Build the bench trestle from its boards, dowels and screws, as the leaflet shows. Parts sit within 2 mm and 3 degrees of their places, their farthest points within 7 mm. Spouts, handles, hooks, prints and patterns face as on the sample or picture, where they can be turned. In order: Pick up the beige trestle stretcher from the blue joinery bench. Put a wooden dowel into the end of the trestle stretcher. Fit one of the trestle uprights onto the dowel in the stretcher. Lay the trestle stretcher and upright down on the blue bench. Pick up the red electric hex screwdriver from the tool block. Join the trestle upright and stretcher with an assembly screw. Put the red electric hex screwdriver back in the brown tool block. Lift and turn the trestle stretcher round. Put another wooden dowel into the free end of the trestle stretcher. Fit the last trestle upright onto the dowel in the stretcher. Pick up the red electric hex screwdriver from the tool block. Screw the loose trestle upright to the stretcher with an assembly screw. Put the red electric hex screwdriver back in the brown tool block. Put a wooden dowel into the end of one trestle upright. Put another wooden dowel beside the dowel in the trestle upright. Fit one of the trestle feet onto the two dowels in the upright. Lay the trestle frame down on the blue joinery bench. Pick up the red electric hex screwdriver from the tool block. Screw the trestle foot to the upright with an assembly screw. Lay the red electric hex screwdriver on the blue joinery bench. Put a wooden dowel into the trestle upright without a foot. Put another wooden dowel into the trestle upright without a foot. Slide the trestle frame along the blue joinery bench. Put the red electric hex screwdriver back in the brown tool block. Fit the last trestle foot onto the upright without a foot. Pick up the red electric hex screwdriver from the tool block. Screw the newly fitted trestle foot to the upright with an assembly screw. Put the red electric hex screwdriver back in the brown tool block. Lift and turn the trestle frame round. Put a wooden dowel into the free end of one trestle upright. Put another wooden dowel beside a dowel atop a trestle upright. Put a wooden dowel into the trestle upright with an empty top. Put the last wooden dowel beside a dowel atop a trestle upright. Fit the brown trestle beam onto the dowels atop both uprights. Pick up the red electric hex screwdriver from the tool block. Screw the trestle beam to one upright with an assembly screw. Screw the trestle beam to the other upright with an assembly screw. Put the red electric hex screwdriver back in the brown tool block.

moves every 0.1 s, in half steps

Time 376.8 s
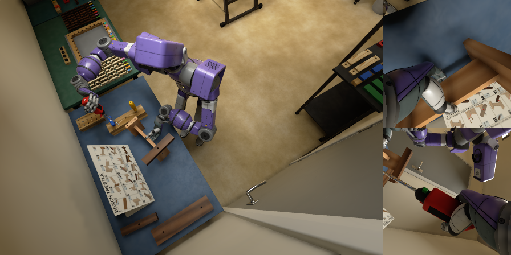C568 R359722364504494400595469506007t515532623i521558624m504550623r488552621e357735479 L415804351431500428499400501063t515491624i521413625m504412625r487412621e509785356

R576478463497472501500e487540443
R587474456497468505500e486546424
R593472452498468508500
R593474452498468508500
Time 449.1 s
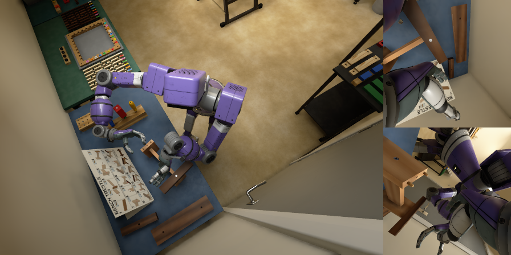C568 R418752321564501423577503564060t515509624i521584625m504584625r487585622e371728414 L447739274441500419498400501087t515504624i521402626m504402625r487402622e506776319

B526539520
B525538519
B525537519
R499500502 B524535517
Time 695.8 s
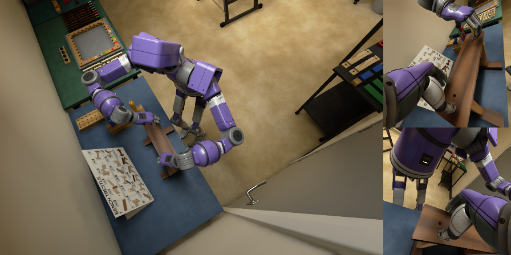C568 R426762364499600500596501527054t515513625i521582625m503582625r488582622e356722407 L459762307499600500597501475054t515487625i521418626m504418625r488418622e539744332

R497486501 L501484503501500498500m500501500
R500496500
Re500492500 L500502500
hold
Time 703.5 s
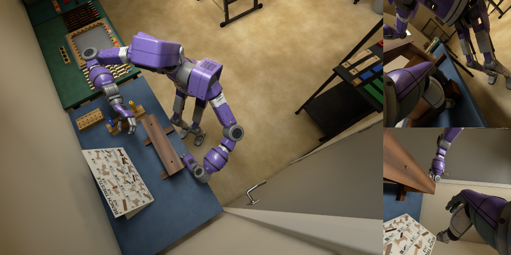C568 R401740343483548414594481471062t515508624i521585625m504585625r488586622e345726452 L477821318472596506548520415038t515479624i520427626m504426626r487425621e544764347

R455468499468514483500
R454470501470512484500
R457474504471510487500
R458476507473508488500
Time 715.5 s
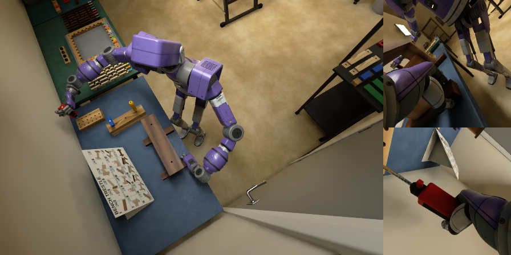C568 R284764382429501429571497429002t515536622i521559623m504548622r488551621e358751477 L477821318472596506549520415038t514479624i520427626m503426626r486425622e544764347

hold
hold
hold
hold
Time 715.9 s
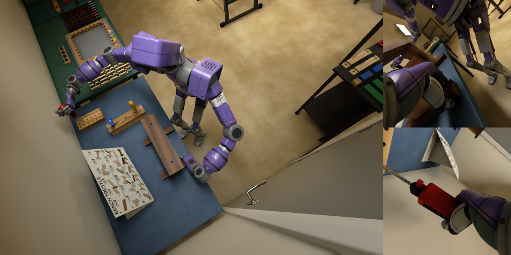C568 R284764382429501429571497429002t515536622i521559623m504548622r488551621e358751477 L477821318472596506549520415038t514479624i520427626m503426626r486425622e544764347

hold
hold
hold
hold
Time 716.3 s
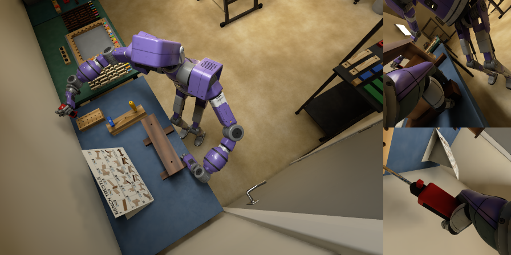C568 R284764382429501429571497429002t515536622i521559623m504548622r488551621e358751477 L477821318472596506549520415038t514479624i520427626m503426626r486425622e544764347

hold
hold
hold
hold
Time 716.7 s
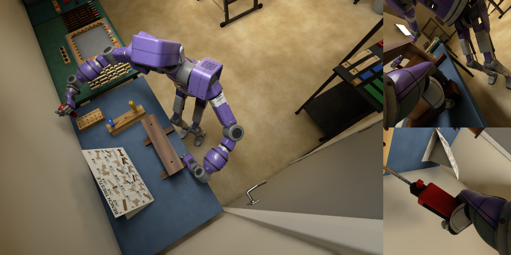C568 R284764382429501429571497429002t515536622i521559623m504548622r488551621e358751477 L477821318472596506549520415038t514479624i520427626m503426626r486425622e544764347

hold
hold
hold
hold
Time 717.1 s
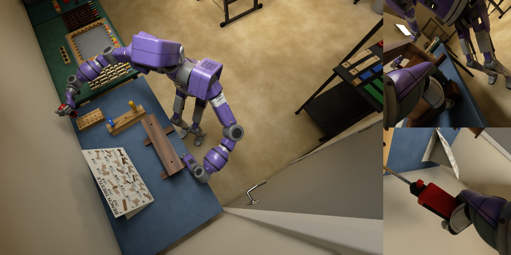C568 R284764382429501429571497429002t515536622i521559623m504548622r488551621e358751477 L477821318472596506549520415038t514479624i520427626m503426626r486425622e544764347

hold
hold
hold
hold
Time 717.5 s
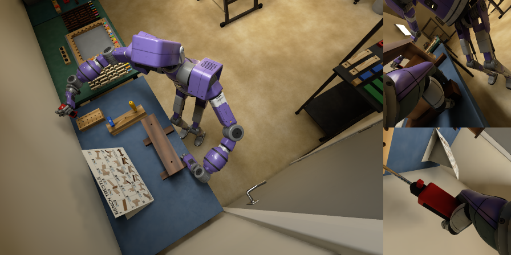C568 R284764382429501429571497429002t515536622i521559623m504548622r488551621e358751477 L477821318472596506549520415038t514479624i520427626m503426626r486425622e544764347

hold
hold
hold
hold
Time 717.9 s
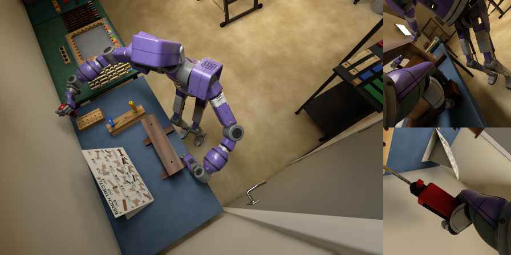C568 R284764382429501429571497429002t515536622i521559623m504548622r488551621e358751477 L477821318472596506549520415038t514480624i520427626m503426626r486425622e544764347

hold
hold
hold
hold
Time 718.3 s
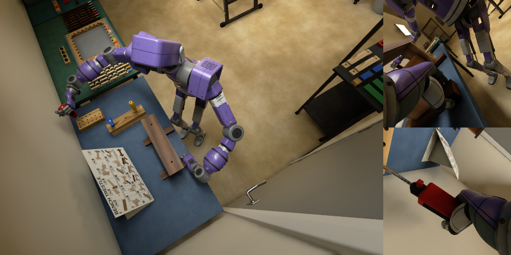C568 R284764382429501429571497429002t515536622i521559623m504548622r488551621e358751477 L477821318472596506549520415038t514480624i520427626m503426626r486425622e544764347

hold
hold
hold
Lt507450476i500532489m501520492
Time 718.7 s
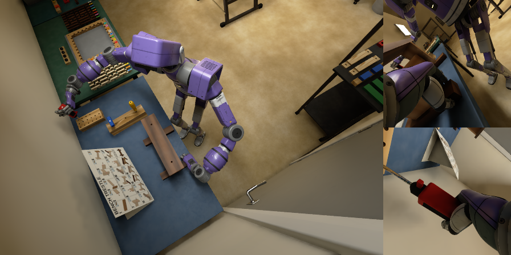C568 R284764382429501429571497429002t516536622i521559623m504548622r488551621e358751477 L477821318472596506549520415038t514480624i520427626m503426626r486425622e544764347

hold
hold
R498504504m501497498r500501500
R494500506
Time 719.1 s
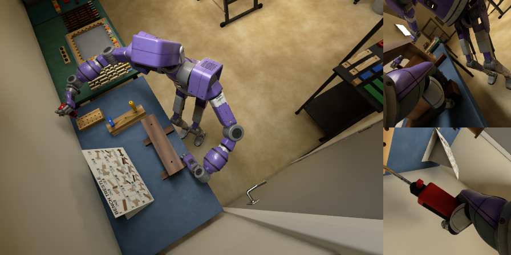C568 R284764383429501429571497429002t516536622i521559623m505547621r488551621e358751477 L477821318472596506548520415038t514480624i519427626m503426625r486425622e544764347

R495500504
hold
R500504500
R500510500
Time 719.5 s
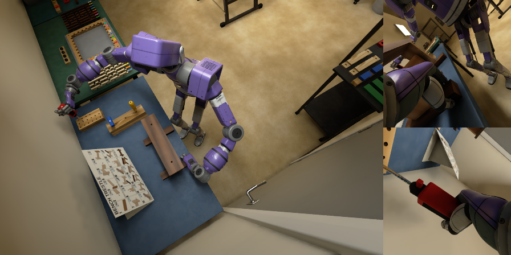C568 R283764383430501429571497430002t516536622i521559623m505547621r488552621e358751477 L477821318472596506548520415038t514480624i519427626m503426625r486425622e544764347

R500514500
R500516500
R500516500
hold
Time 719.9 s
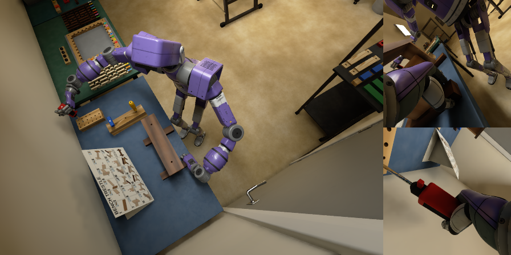C568 R284764383430501429571497430002t515536622i521559623m505547621r488552621e358751476 L477821318472596506548520415038t514480624i519427626m503426625r486425622e544764347

hold
hold
hold
hold
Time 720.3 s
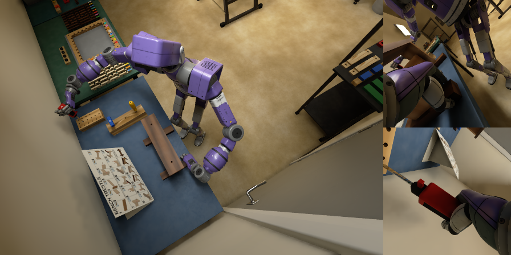C568 R284764383430502429571497430002t515536622i521559623m505547621r488552621e358751476 L477821318472596506548520415038t514480624i519427626m503426625r486425622e544764347

hold
hold
hold
hold
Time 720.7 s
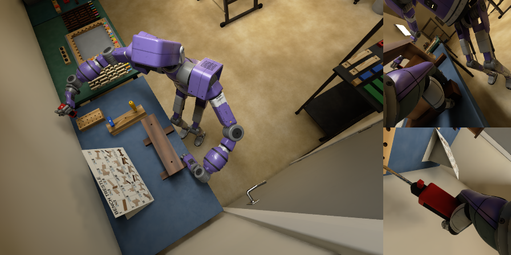C568 R284764383430502429571497430002t515536622i521559623m505547621r488552621e358751476 L477821318472596506548520415038t514480624i519427626m503426625r486425622e544764347

hold
hold
Rt503507498r500499500
hold
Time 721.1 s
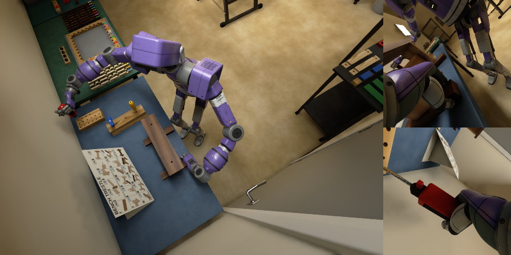C568 R283764383430501429571497430002t515536622i521559623m505547621r488552621e358751476 L477821318472596506548520415038t514480624i519427626m503426625r486425622e544764347

hold
Ri499491498
hold
hold
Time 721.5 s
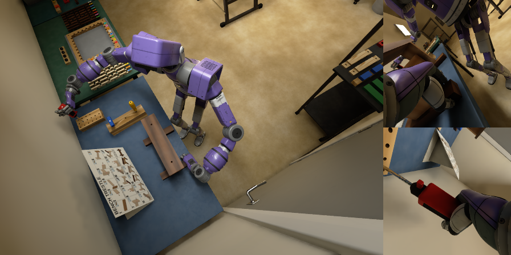C568 R283765383430502429571497430002t515536622i520559624m505546621r488551621e358751476 L477821318472596506548520415038t514480624i519427626m503426625r486425622e544764347

Ri500493498m499499500r500501500
hold
hold
Ri500492497m500499500
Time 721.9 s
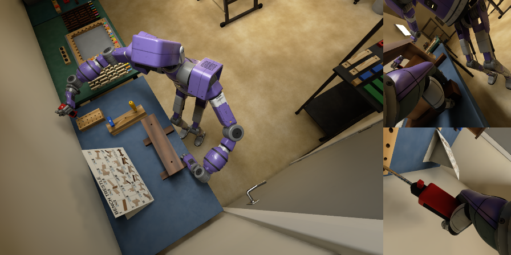C568 R283765383430502429571498430002t515536622i520559624m504547621r488552621e358751476 L477821318472596506548520415038t514480624i519427626m503426625r486425622e544764347

hold
hold
hold
hold
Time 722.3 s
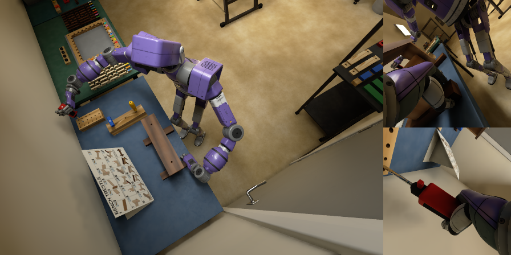C568 R283765383430501429571498430001t515536622i520558623m504547622r488552621e358751476 L477821318472596506548520415038t514480624i519427626m503426625r486425622e544764347

hold
hold
hold
hold
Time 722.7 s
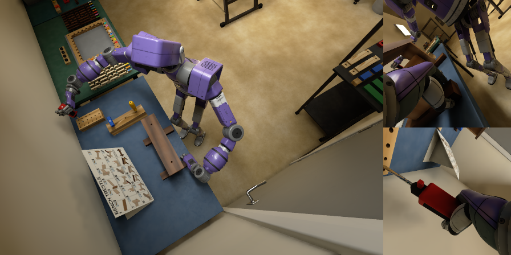C568 R283765383430501429571498430001t515536622i520558623m504547622r488552621e358751476 L477821318472596506548520415038t514480624i519427626m503426625r486425622e544764347

hold
hold
hold
hold
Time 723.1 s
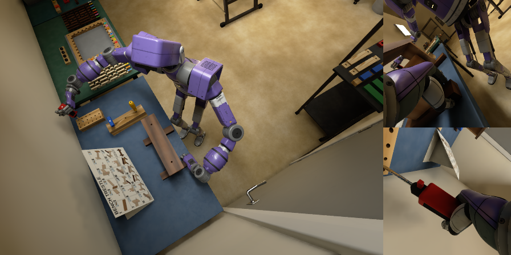C568 R283765383430501429571498430001t515536622i520558623m504547622r488552621e358751476 L477821318472596506548520415038t514480624i519427626m503426625r486425622e544764347

hold
hold
hold
hold
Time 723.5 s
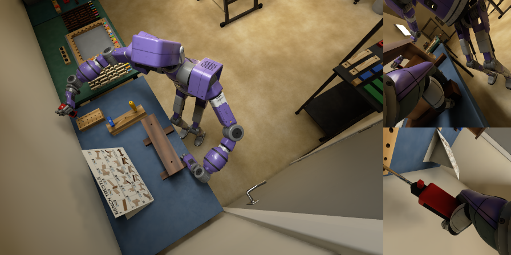C568 R283765383430501429571498430001t515536622i520558623m504547622r488552621e358751476 L477821318472596506548520415038t514480624i519427626m503426625r486425622e544764347

hold
hold
hold
hold
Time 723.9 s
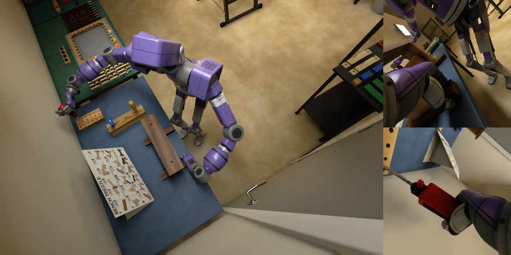C568 R283765383430501429571498430001t515536622i520558623m504547622r488552621e358751476 L477821318472596506548520415038t514480624i519427626m503426625r486425622e544764347

hold
hold
hold
hold
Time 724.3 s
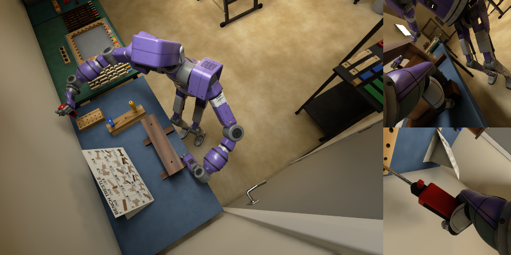C568 R283765383430501429571498430001t515536622i520558623m504547622r488552621e358751476 L477821318472596506548520415038t514480624i519427626m503426625r486425622e544764347

hold
hold
hold
hold
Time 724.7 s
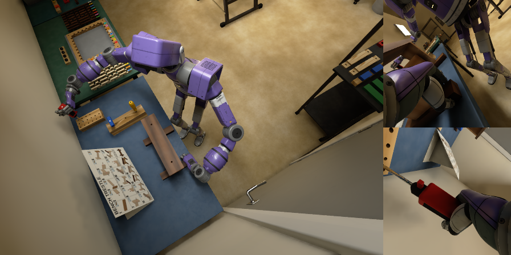C568 R283765383430501429571498430001t515536622i520558623m504547622r488552621e358751476 L477821318472596506548520415038t514480624i519427626m503426625r486425622e544764347

hold
hold
hold
hold
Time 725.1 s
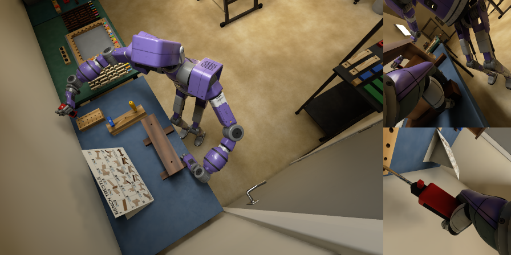C568 R283765383430501429571498430001t515536622i520558623m504547622r488552621e358751476 L477821318472596506548520415038t514480624i519427626m503426625r486425622e544764347

hold
hold
hold
hold
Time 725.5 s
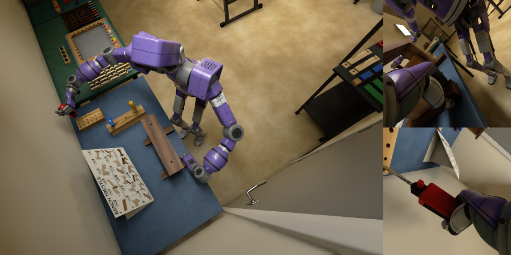C568 R283765383430501429571498430001t515536622i520558623m504547622r488552621e358751476 L477821318472596506548520415038t514480624i519427626m503426625r486425622e544764347

hold
hold
hold
Rt501507499m500498499r500499500
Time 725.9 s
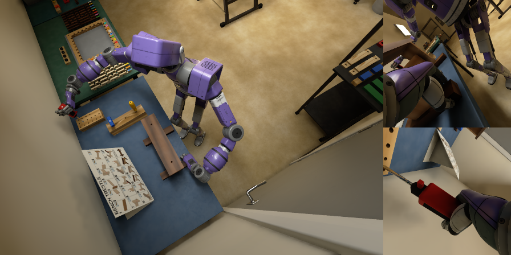C568 R283765383430501429571498430001t515536622i520558623m504547622r488552621e358751476 L477821318472596506548520415038t514480624i519427626m503426625r486425622e544764347

hold
hold
hold
hold
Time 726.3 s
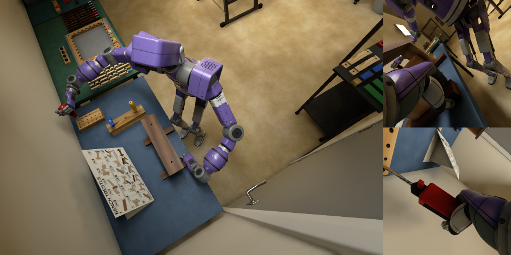C568 R283765383430502429571498430002t514535622i520558623m504547622r488551621e358751476 L477821318472596506548520415038t514480624i519427626m503426625r486425622e544764347

hold
Rt503508498i501493498m501499499r500501500
hold
hold
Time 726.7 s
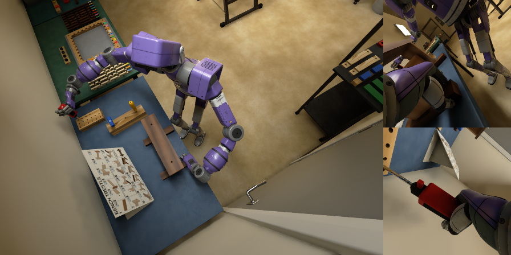C568 R283765383430501429571498430002t515536622i521558623m505547621r488552621e358751476 L477821318472596506548520415038t514480624i519427626m503426625r486425622e544764347

Ri500495499m500498499r500499500
hold
Ri500493498
hold
